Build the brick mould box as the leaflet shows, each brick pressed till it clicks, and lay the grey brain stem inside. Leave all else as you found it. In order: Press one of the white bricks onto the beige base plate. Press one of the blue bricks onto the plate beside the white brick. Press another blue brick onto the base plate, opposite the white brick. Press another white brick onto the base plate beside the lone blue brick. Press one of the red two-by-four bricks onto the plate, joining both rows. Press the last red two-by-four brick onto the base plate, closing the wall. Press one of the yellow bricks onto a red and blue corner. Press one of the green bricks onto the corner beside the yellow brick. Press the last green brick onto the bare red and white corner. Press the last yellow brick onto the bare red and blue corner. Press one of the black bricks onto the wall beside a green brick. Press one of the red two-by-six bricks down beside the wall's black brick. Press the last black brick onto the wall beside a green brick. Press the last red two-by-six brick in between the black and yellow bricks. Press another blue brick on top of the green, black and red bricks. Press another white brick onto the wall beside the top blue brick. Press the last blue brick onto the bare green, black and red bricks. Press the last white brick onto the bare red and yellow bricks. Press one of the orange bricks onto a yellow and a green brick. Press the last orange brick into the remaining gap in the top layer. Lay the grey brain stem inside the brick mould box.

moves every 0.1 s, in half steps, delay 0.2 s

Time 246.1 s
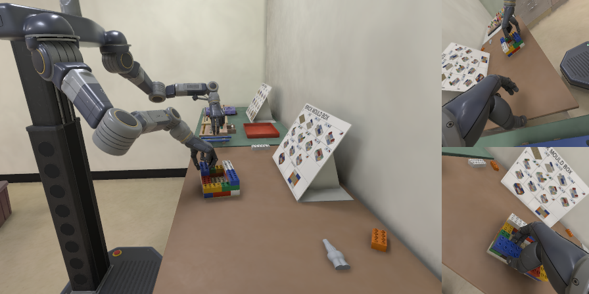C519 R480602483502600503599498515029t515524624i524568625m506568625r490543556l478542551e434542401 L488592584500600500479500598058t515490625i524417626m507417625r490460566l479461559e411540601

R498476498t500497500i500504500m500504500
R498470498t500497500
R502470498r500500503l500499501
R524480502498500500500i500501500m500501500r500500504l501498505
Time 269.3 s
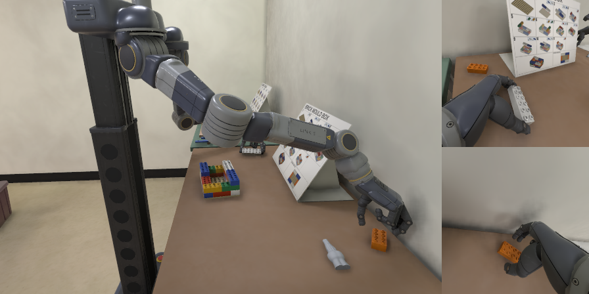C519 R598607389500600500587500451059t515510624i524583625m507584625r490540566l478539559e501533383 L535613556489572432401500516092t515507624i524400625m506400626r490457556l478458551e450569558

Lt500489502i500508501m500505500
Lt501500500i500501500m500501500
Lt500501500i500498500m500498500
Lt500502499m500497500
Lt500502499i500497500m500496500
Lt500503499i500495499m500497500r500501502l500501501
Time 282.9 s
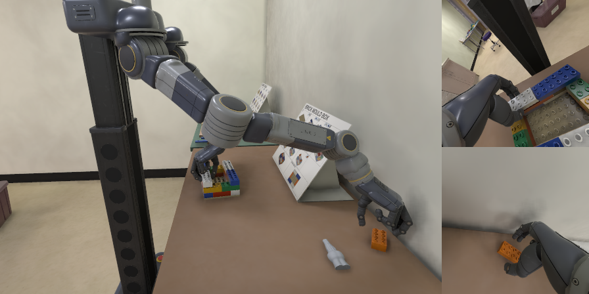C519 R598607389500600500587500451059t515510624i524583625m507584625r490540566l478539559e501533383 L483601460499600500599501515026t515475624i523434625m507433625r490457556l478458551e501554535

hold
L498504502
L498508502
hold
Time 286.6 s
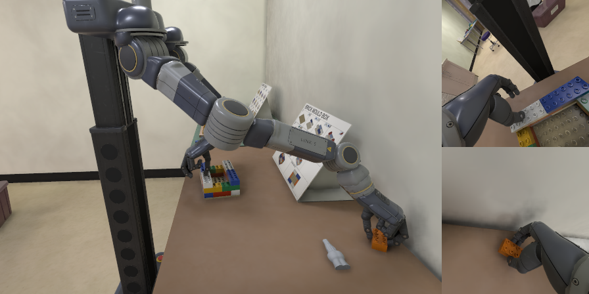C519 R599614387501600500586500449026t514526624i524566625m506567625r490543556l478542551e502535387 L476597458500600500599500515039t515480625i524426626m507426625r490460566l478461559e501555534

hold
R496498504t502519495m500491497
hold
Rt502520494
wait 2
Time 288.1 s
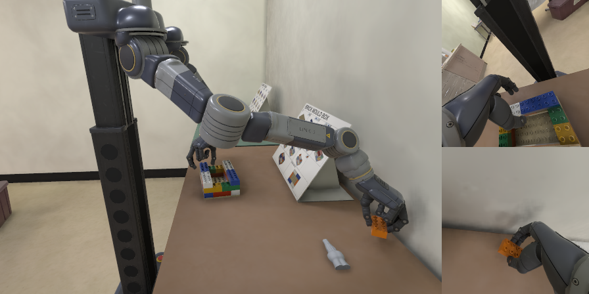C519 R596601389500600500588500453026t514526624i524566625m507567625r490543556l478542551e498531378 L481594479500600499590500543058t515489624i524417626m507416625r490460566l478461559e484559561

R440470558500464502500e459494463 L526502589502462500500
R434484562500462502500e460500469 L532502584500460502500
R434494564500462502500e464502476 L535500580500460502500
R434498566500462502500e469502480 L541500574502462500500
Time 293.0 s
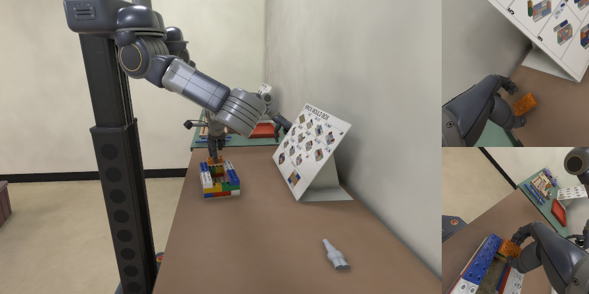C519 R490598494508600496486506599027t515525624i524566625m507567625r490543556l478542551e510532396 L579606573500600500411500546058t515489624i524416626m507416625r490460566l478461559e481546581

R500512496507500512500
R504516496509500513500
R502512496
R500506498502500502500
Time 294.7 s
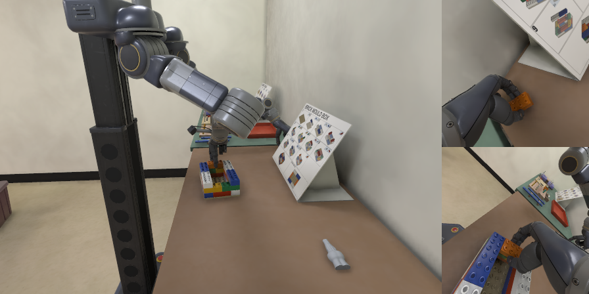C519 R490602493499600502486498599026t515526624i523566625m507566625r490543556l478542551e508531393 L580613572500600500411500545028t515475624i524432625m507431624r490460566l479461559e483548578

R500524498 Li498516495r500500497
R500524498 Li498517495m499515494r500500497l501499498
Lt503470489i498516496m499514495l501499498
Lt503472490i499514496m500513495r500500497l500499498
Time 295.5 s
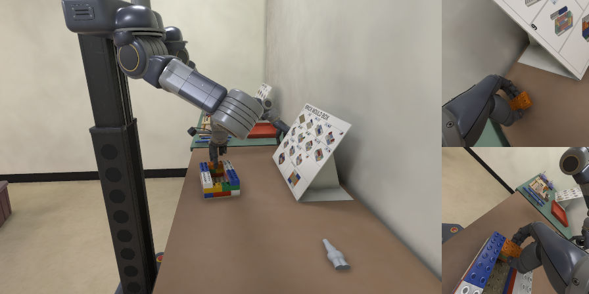C519 R490603493500600502486498599026t515525624i523565625m507566624r490543556l478542551e508532393 L580613572500600500411500545026t515474624i524433625m506433624r490460559l479460553e483548578

Lt501480494r500499498l500499499
Ri498482494 Lm499508497l500499499
hold
Lt501479494m499509497r499499499
Rt503527491i498487496m499488495 Lt501478493i498511497
R498500498t501509498i499495499m499496499
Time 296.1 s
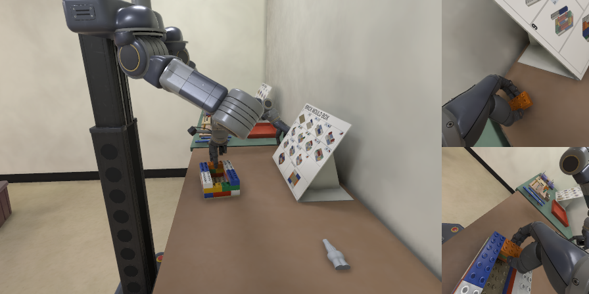C519 R490603493500600501486498599027t515525624i523566625m507567625r490543556l478542551e508532393 L580613572500600500411500545026t515474624i523433625m506433624r490458556l478458551e483548578

R498498498t500499500i500501500m500501500
Rt500498500i500502500m500502500 L496498500t502477493m500510496r500499500
R500496498t500497500i500503500m501503500 L496494500
R498490498t500496500i500504500m500504500 L498486498
R498480498t500490500i500512500m500511500r500500503l500498504 L498474498e497490512
R501468490500504500500t500483500i500519500m499519500r500499503l500499503 L494462496e493488516
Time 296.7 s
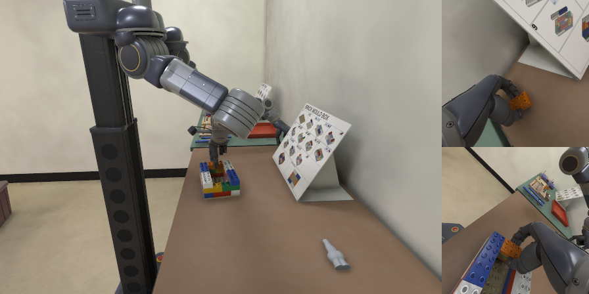C519 R490602493500600501486499599033t515521624i523569625m507570625r490543556l478542551e508531393 L580612572500600500411500545026t514474624i523433625m507432624r490457556l478458551e482548578

R509460479500512500500t500484500i500517500m499517500r500498507l501498506 L492454495e491490515
R521470461500524500500r500499503 L487452489500502500500e487492515
R532484444500534500500t500496500i500504500l500500503 L481450483500504500500e485492515
R536494436500538500500r500500502l500500502 L472452476502506500500
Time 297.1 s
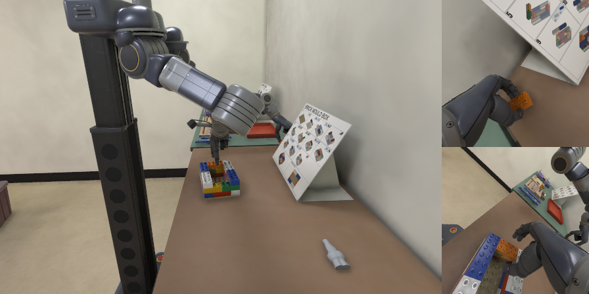C519 R494594487500600501499499600070t515504624i523589626m506589625r490541562l479540557e506529386 L578602571500600500411500546026t514474624i523433625m507432624r490457556l478458551e479546582

R534498436500538500500m500501500r500500503 L464456470502508500500
R536500436500538500500r500500502 L454466463500510500500
R536500438500538500500r500500502l501500501 L447474457500512502500
R536500438498538500500r500500502 L441486452500514502500
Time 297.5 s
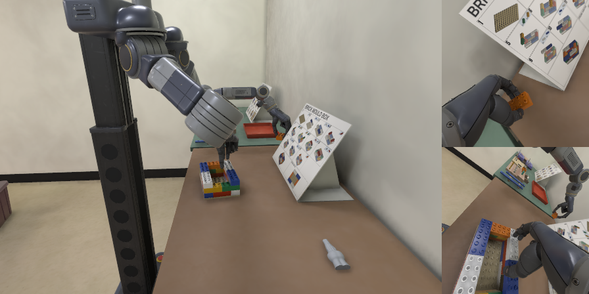C519 R503594473500600502528498596072t515503624i523590626m506590625r490541564l478540558e491530372 L570594564500600501414500552026t514474624i523433625m507432624r490457556l478458551e473546584

R536500438498538500500 L437492448502516500500e458516501
R538500435500538500500r500499501l500499501 L436496446502516500500
R538500435500538500500 L436498444500516502500
R536500436498538500500 L438500440500516502500
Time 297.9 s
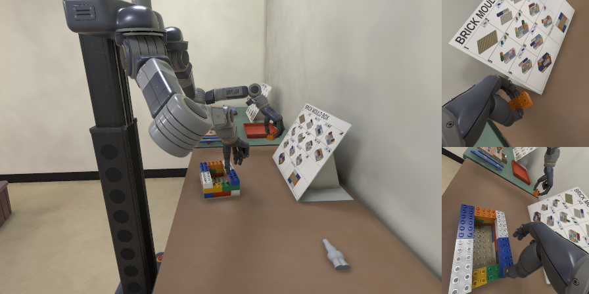C519 R511594459500600502555498584072t515504624i523590626m506590625r490540566l479539559e476531363 L556592552501600502421499561026t514474624i523433625m507432624r490457556l478458551e463550584

R538500437498538500500 L442500438502516502500
R538500437500538500500 L446500435502516502500
R538500437500540500500e453506493 L448500433500516500500e479512489
R536500438498540498500 L449500431500516500500
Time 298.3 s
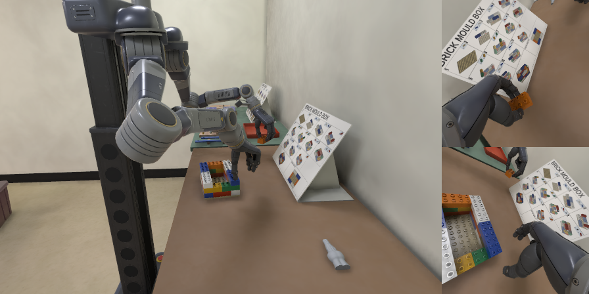C519 R518594447500600501574499567072t515504624i523590626m506590625r490540566l478539560e463532360 L545592540500600504428498569026t514474624i523433625m507432624r490457556l478458551e456555581

R536500438498538498500 L451500431502516500500
R538498437500538500500 L453500429502516500500
R538498435500538500500 L457500427502516500500
R536500438500538500500 L459500426502516500500
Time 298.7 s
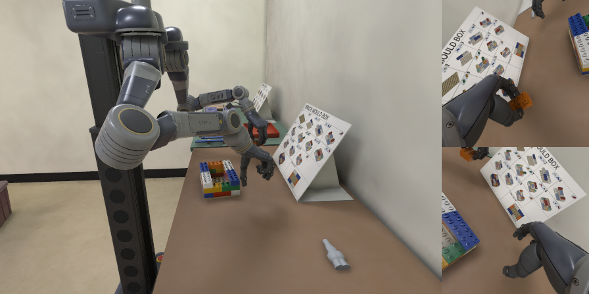C519 R527594433500600501591499542072t515504624i523590626m506590625r490540566l478539560e455534360 L535592525501600505437497577026t514474624i523433625m507432624r490457556l478458551e453557578

R536500438498538500500 L457500427500516502500
R538500437498538500500 L457498427500516502500
R538498439500538500500 L459498426500516500500
R536498438500538500500 L459500426502516498500
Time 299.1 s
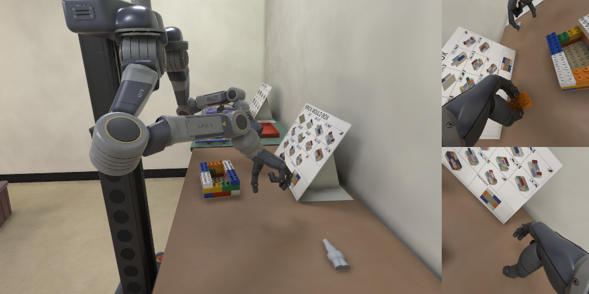C519 R536594417500600501599500511072t515504624i523590626m506590625r490540566l478539560e451539362 L525592507501600506448496585026t514474624i523433625m507432624r490457556l478458551e455560574

R536498438498538498500e509516511 L459500426502516498500
R536500438498538498500e515514511 L459500426502516500500
R538500439500538500500e519514511 L459498426500516500500
R538498439500540500500e523514513 L459498426500514500500t502478493m499511495
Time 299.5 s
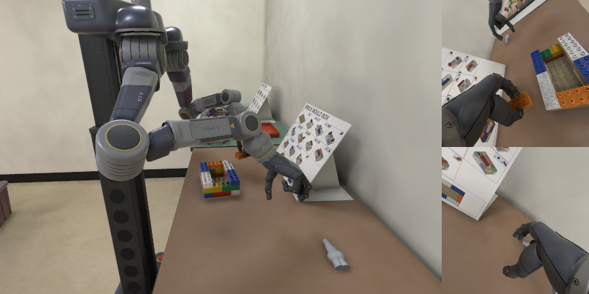C519 R544594405500600500599500485072t515504624i523590626m506590625r490540566l478539560e452542364 L517592492503600507457495590026t514474624i523433625m507432624r490457556l478458551e459563569

R536498438498538500500e527512510 L459500428502514500500
R536500438498538500500e531508510 L459500428502516498500
R536500440500538500500e535506510 L459500426500516498500
R536504440500538498500e537504510 L459498426500516498500t502476493i499511497m499512496
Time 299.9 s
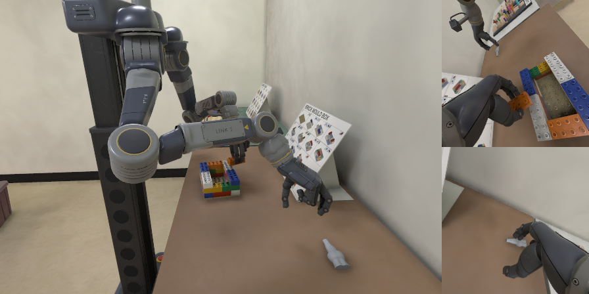C519 R553594389500600500589500454072t515504624i523590626m506590625r490540566l478539560e458544367 L508592474504600508470494595026t514474624i523433625m506433624r490457556l478458551e465567560

R536508440500538498500e541502509 L457498429500516498500
R536516440498538500500e543500511 L459500430500516500500
R534524444498536500500e543500515 L464504436500514500500
R527534456498528500500e535504516 L473510454500510498500t502478493m500511495
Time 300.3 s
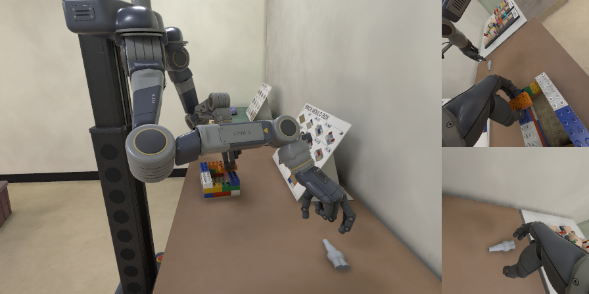C519 R561597377500600501574501433072t515504624i523590626m506590625r490540566l478539560e466545369 L500592460505600508480493598026t514474624i523433625m505433624r490457556l478458551e470569548

R516538473500518498500e523508515 L482514473500506498500
R507530488500510498500 L489512489t502479494i499510498m500511496
R502516496 L496506498
R498506500
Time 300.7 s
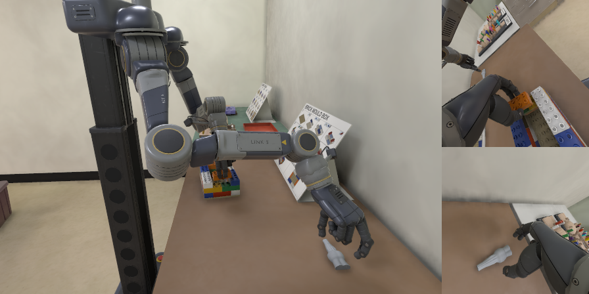C519 R565605370500600501562501422072t515504624i523590626m506590625r490540566l478539560e471546372 L496595452506599508485493599026t514474624i523433625m506433624r490457556l478458551e474569544

L498500502
Lt501481494i499509497m500510496
hold
L498500502t501482495
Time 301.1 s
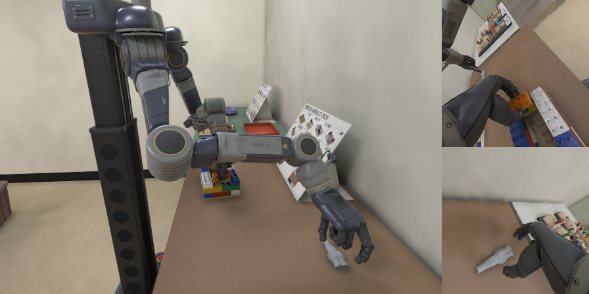C519 R565606370500600500562500422072t515504624i523590626m506590625r490540566l478539560e471546372 L496595452506599508485493599026t514474624i523433625m506433624r490457556l478458551e473569544

Lt502480494
R498498504 L498500504t502478494i499510498m499511496
R498496506 L498502506t502477493
hold
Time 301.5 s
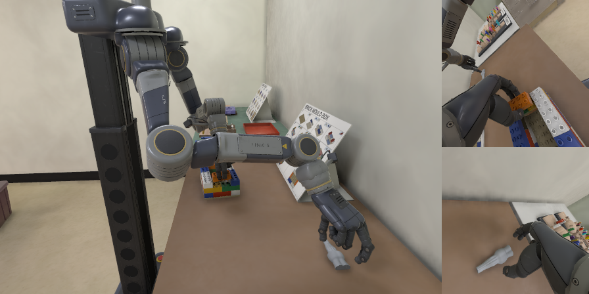C519 R565606370500600500563500422072t515504624i523590626m506590625r490540566l478539560e471546372 L496595453506599508485493599026t514474624i523433625m506433624r490457556l478458551e473569545

Lt502478493i499510497
Lt502479494
hold
hold
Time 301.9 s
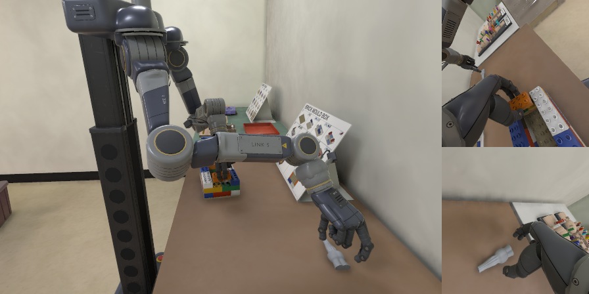C519 R565605370500600500563500422072t515504624i523590626m506590625r490540566l478539560e472547372 L496596453506599508485493599026t514474624i524433625m506433624r490457556l478458551e472569545

L496502502498500506500
L496506502499498508500
L496506502
L494504502498500502500
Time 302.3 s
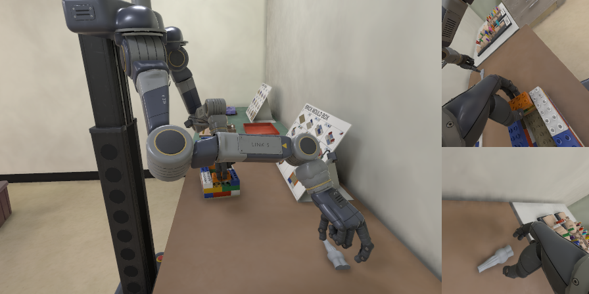C519 R565605370500600500563500422072t515504624i523590626m506590625r490540566l478539560e472547372 L496596453503600508484493599026t514474624i524433625m506433624r490457556l478458551e472569545

L494504502496500502500
L498508504494500504500
L500514506491500509500
L502514506489500511500
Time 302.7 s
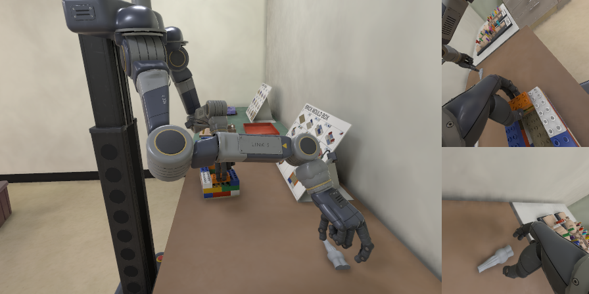C519 R565605370500600500563500422072t515504624i523590626m506590625r490540566l478539560e472547372 L496598453501600505484495599026t514474624i524433625m506433624r490457556l478458551e469570546

L500510504492500507500
L500508502
L498508502
L498506502
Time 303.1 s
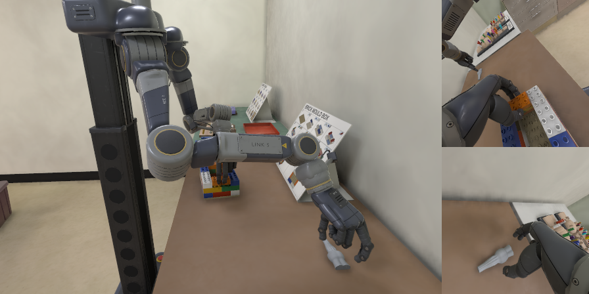C519 R565605370500600500563500422072t515504624i523590626m506590625r490540566l478539560e472547372 L496601453496600500484500599026t514474624i524433625m506433624r490457556l478458551e465571547

L498506502
hold
L498506502500500500500
hold
hold
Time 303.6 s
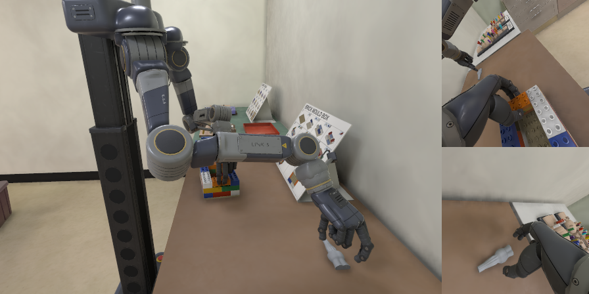C519 R565605370500600500563500422072t515504624i523590626m506590625r490540566l478539560e472546372 L496601453496600499484500599026t514474624i524433625m506433624r490457556l478458551e465571547

L498502502
L498498502
L498498500
L498500500
hold
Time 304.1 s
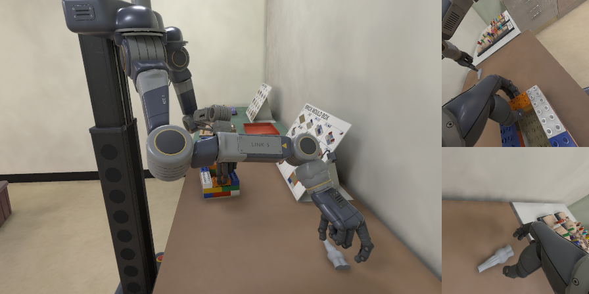C519 R565606370500600500563500422072t515504624i523590626m506590625r490540566l478539560e472547372 L496601453496600500484500599026t514474624i524433625m506433624r490457556l478458551e465571547

L496502502
L498506502
L498506502
L498506502
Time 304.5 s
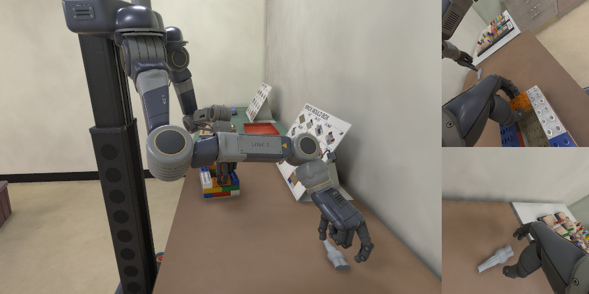C519 R565605370500600500563500422072t515504624i523590626m506590625r490540566l478539560e472546372 L496601453496600499484500599026t514474624i524433625m506433624r490457556l478458551e465571547

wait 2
Lt503470489i498514496m500514494
Lt503468488i498515496m500515493
Lt504466487i498516495m500517493
hold
L498508502
L496512502
L496518502
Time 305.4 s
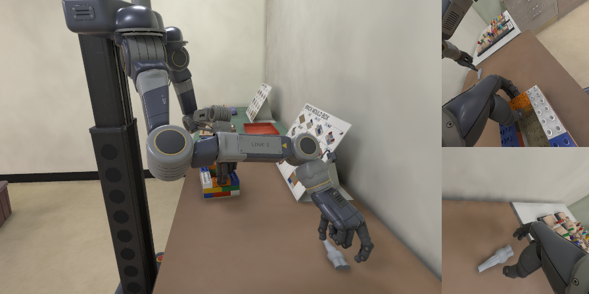C519 R565605370500600500563500422072t515504624i523590626m506590625r490540566l478539560e472546372 L496601453496600499484500599025t514474624i523434625m507433624r490457556l478458551e465571547

L496524502
L498526502
L498524502i498517495m498515495
hold
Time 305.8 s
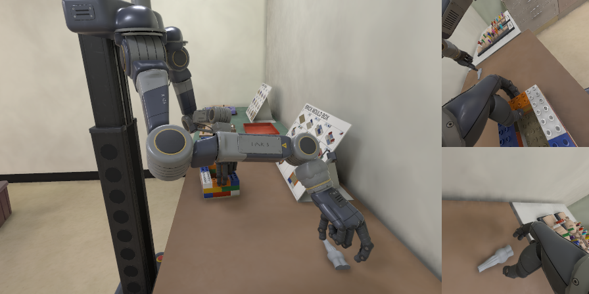C519 R565605371500600500563500422072t515504624i523590626m506590625r490540566l478539560e472546372 L496602453496600498484501599025t514474624i523434625m507433624r490457556l478458551e464571547

L498524502
L498520502
L498514502
L498508502
L498504502
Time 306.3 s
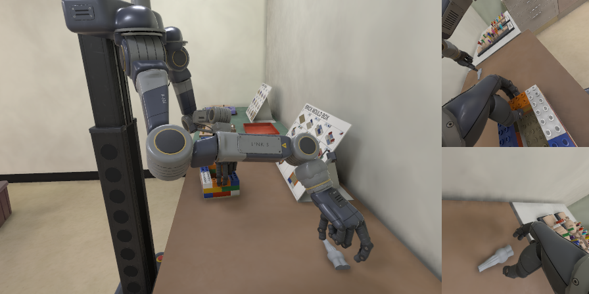C519 R565606371500600500563500422072t515504624i523590626m506590625r490540566l478539560e472547372 L496602453496600499484501599025t514474624i523434625m505433624r490457556l478458551e464571547

L498504502
L498504502
hold
hold
R498506502
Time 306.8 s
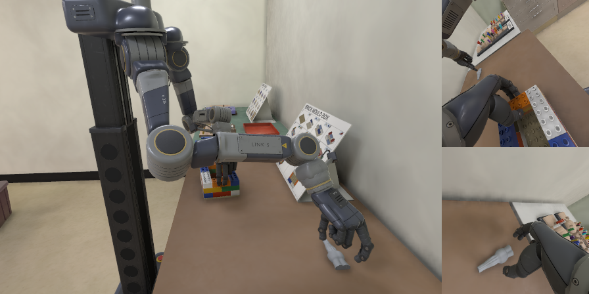C519 R565605370500600500563500422072t515504624i523590626m506590625r490540566l478539560e472547372 L496602453496600499484500599025t514474624i523434625m505433624r490457556l478458551e464571547

R500516504500498500500
R500526506500494500500
R500530506500494500500
R500530504
R498524504
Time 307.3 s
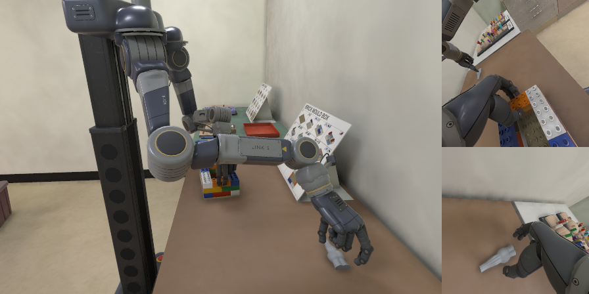C519 R566611371500600501565500424072t515504624i523590626m506590625r490540566l478539560e472548373 L496602453496600499484500599025t514474624i523434625m505433624r490457556l478458551e464571547

R498516502
R498510500
hold
hold
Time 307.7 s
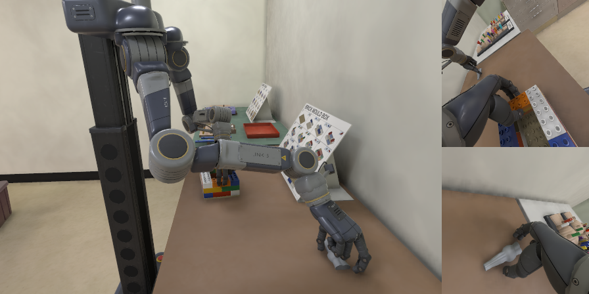C519 R566615371500600501565500424072t515504624i523590626m506590625r490540566l478539560e472549375 L496602453496600499484500599025t514474624i523434625m505433624r490457556l478458551e464571547

hold
Rt500505500i500497500m500495500
hold
Ri500497500m500495500
Rt500504500i500496500m500495500
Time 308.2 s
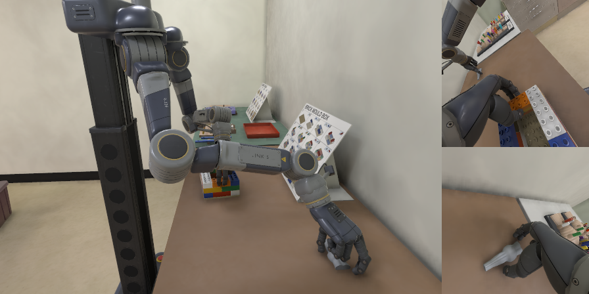C519 R566615371500600500565500424064t515507624i523587626m506586625r490540566l478539560e472549375 L496602453496600499484500599025t514474624i523434625m505433624r490457556l478458551e464571547

Rt500504500m500495500
Rt500504500i500496500m500495500
Rt500504500i500496500m500495500
Rt500504500i500496500m500495500
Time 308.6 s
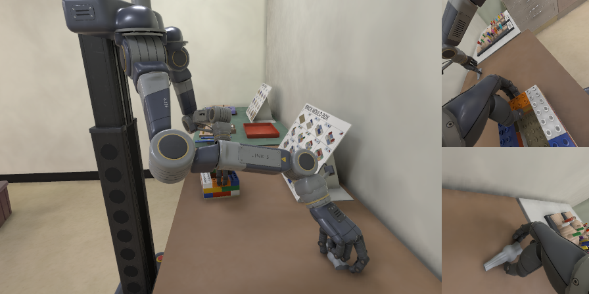C519 R566615371500600501565500424057t515511624i523584626m506581625r490540566l478539560e472549375 L496602453496600499484500599025t514474624i523434625m505433624r490457556l478458551e464571547

Rt500504500i500496500m500495500
Rt500499500i500495500m500500501
Ri500495500m500501500
Ri500495500
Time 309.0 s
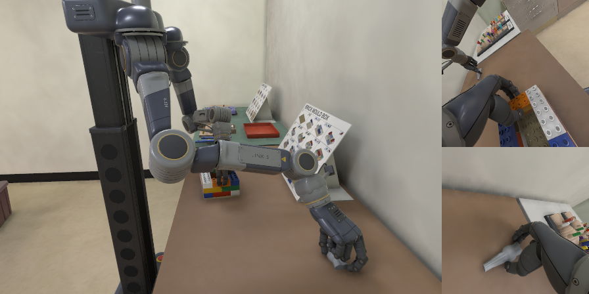C519 R566615371500600500565500424051t515512625i523578626m506578626r490540566l478539560e472549375 L496602453496600499484500599025t514474624i523434625m505433624r490457556l478458551e464571547

R498500502i500494500
Ri500494500
Ri500494500
Ri500494500
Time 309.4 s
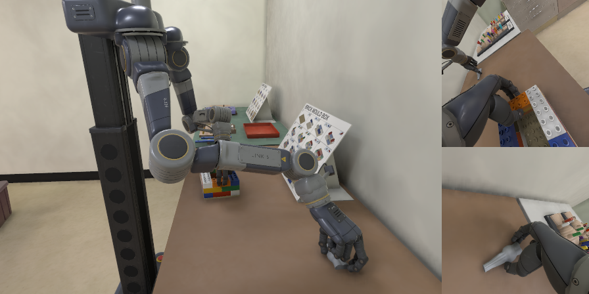C519 R566615371500600500565500424048t515512625i523572626m506579625r490540566l478539560e472549375 L496602453496600499484500599025t514474624i523434625m505433624r490457556l478458551e464571547

Ri500494500
Ri500493500
Ri500493499
Ri500492499
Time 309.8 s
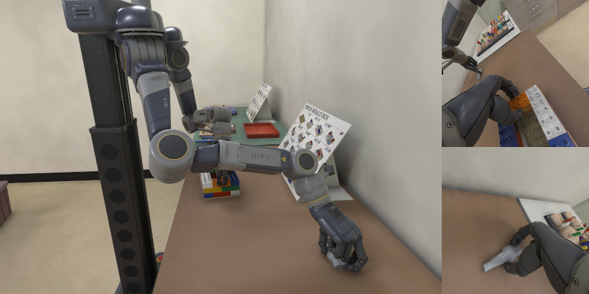C519 R566615371500600500565500424046t515512625i524566626m506579625r490540566l478539560e472550375 L496602453496600499484500599025t514474624i523434625m505433624r490457556l478458551e464571547

Rt500502500i500498499
Rt501511499i500497499m500496499r500500499l501501499
Rt501519497i499495498m500492498r500500497l501500497
Rt502523496i498492497m500489497
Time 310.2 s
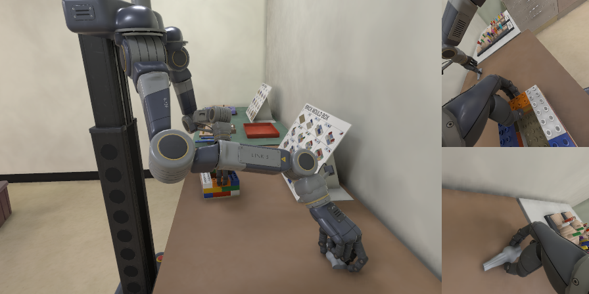C519 R566615371500600500565500424043t515512624i524562625m506579625r490540566l479539559e472550375 L496602453496600499484500599025t514474624i523434625m505433624r490457556l478458551e464571547

Rt501520497i498491497r500500497l501500497
Rt501514498i499492498m500490498r500500497l501500497
hold
Rr500500497l500500498
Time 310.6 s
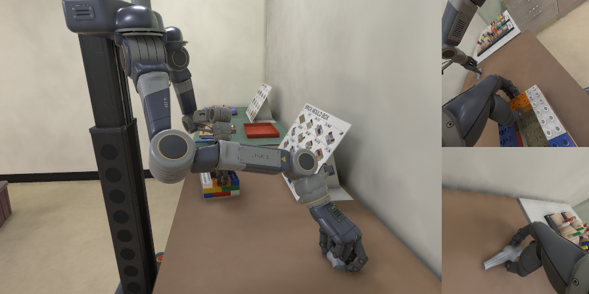C519 R566615371500600501565500424040t515515624i524561625m506578625r490540561l479539555e472549375 L496602453496600499484500599025t514474624i523434625m505433624r490457556l478458551e464571547

Rt501515498i499493498r500501497l500500498
hold
Rr500501498l500501498
R500500500
hold
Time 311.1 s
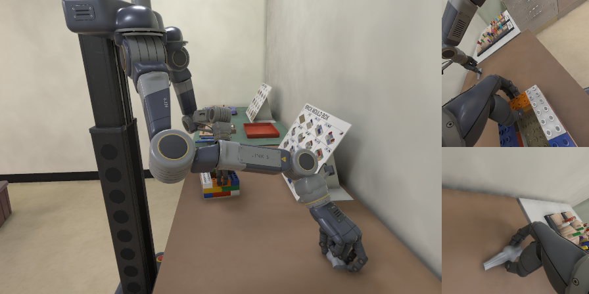C519 R566615371500600501565500424040t515514624i524561625m506578625r490541558l479540552e472549375 L496602453496600499484500599025t514474624i523434625m505433624r490457556l478458551e464571547

Rt501517498r499501499l500501499
Rt502519497i498493498m500490498
Rt502521497i498492498m500489498l500501499
Rt502522496i498491497r500501499l500501499 Lt503473491i499513496m500512495
R498494502e502494494 L498502502t501491498i500504499m500504499
R498484502m500489497r500502499 L498500502t500501500i500499500m500499500
R498466502498498500500t502515498i499494498m500492498 L498498502t500502500i500498500m500498500
